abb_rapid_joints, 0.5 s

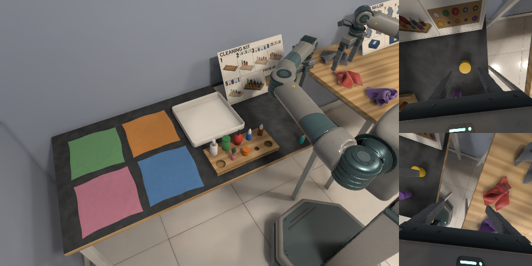R joints 90 67 -73 106 -85 107 -140, 540 -440 998, 0 0 -100, 0 -100 0, 128. L joints 91 -12 -88 61 -90 92 -116, 619 -194 903, 0 0 -100, -15 -99 0, 74. Torso joints 635. Base. Camera -34 849 1810, 56 -35 -75, -56 -83 -4
T_ROB_R: MoveAbsJ [90.3,66.6,-72.8,106.1,-85.0,106.7,-139.7], vmax, fine, tool0;
T_ROB_R: g_MoveTo 128.0;
T_ROB_L: MoveAbsJ [90.6,-11.8,-88.1,60.7,-90.4,91.6,-116.3], vmax, fine, tool0;
T_ROB_L: g_MoveTo 73.8;
Set_torso [634.6];
Set_base [0.0,0.0,0.0];

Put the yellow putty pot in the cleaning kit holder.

T_ROB_L: MoveAbsJ [85.7,-11.8,-91.4,60.4,-93.6,87.2,-116.4], vmax, fine, tool0;
